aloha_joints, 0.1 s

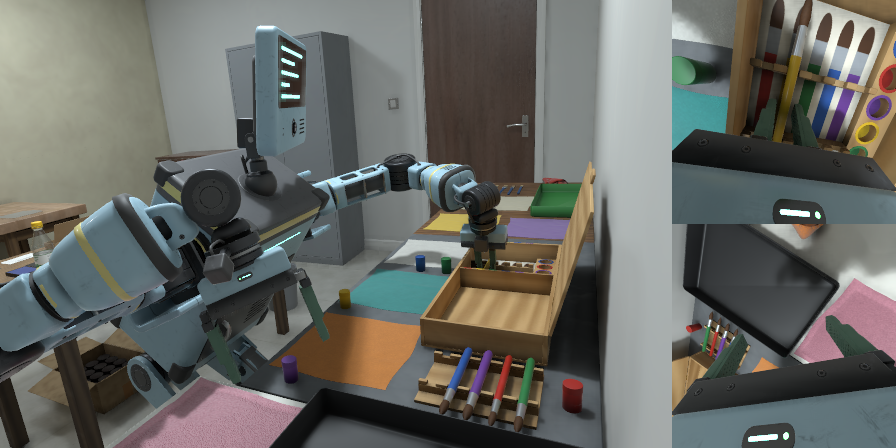R joints 150 81 -83 124 -82 100 -87, 435 -390 201, 33 0 -94, -72 -65 -25, 110. L joints 142 53 -112 93 -93 90 127, 563 398 37, 1 27 -96, 100 -2 0, 23. Torso joints 274. Base. Camera 759 -816 495, -45 86 -25, 89 44 -9
[2.474, 0.931, -1.955, 1.625, -1.626, 1.571, 2.215, 0.21, 2.620, 1.416, -1.455, 2.162, -1.440, 1.737, -1.523, 1.00, 0.274, 0.000, 0.000, 0.000]

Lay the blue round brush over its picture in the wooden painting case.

[2.480, 0.931, -1.952, 1.625, -1.622, 1.579, 2.213, 0.24, 2.620, 1.416, -1.455, 2.162, -1.440, 1.737, -1.523, 1.00, 0.274, 0.000, 0.000, 0.000]
